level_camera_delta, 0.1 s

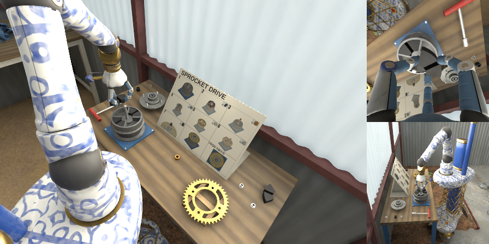R -233 583 679, 0 100 1, 24 -1 97, 42, tips 0 -28 146, 26 15 146, -24 14 146. Base. Camera 756, 5 72 69, 100 -7 0

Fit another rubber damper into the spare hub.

R501504500500501500485t500504499i494497498m506496498 B500500500
